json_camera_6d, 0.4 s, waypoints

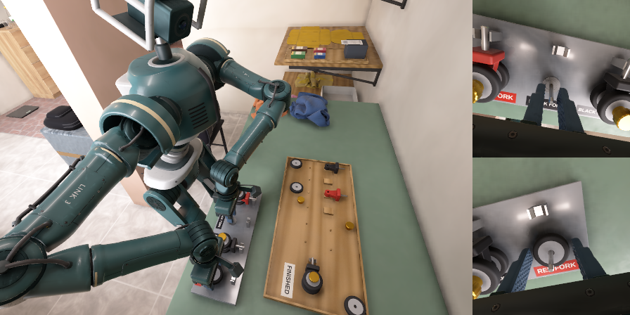R -63 329 636, 7 73 68, -27 67 -69, 58. L -16 194 748, 7 73 68, -29 67 -68, 19. Base. Camera 703, -7 -73 -68
{"right": {"position": [-0.063, 0.329, 0.636], "rotation": [0.960, 0.134, -0.245, -0.270, 0.675, -0.687], "gripper": 0.058}, "left": {"position": [-0.016, 0.194, 0.748], "rotation": [0.955, 0.146, -0.260, -0.289, 0.671, -0.683], "gripper": 0.019}, "base": [0.000, 0.000, 0.000]}

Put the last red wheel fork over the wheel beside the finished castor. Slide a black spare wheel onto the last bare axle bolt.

{"right": {"position": [-0.064, 0.317, 0.625], "rotation": [0.960, 0.141, -0.242, -0.273, 0.671, -0.690], "gripper": 0.058}, "left": {"position": [-0.016, 0.194, 0.748], "rotation": [0.953, 0.158, -0.257, -0.295, 0.672, -0.680], "gripper": 0.020}, "base": [0.000, 0.000, 0.000]}
